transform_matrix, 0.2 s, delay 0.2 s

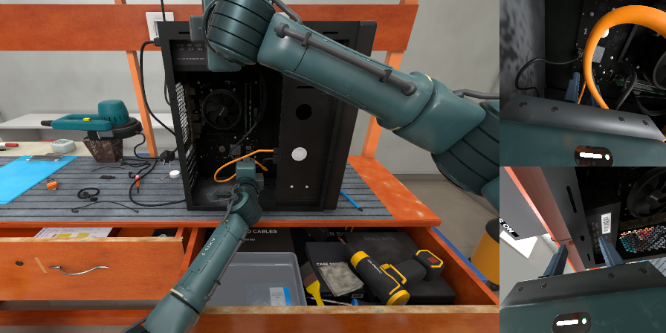R 612 70 1377, 96 29 2, 2 0 -100, 59. L 727 10 1039, 100 -1 1, -1 0 100, 14. Base. Head 0 29. Camera 121 0 1362, 88 0 -48, 0 -100 0
right matrix: 0.292 0.019 0.956 0.612 -0.956 0.003 0.292 0.070 0.002 -1.000 0.019 1.377; gripper: 0.059
left matrix: 0.012 -0.006 1.000 0.727 1.000 0.003 -0.012 0.010 -0.002 1.000 0.006 1.039; gripper: 0.014
base: 0.000 0.000 0.000
head: 0.001 0.498

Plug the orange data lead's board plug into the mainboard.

right matrix: 0.288 -0.081 0.954 0.545 -0.958 -0.021 0.288 0.037 -0.003 -0.997 -0.083 1.341; gripper: 0.039
left matrix: 0.012 -0.007 1.000 0.661 1.000 0.002 -0.012 0.012 -0.002 1.000 0.007 1.038
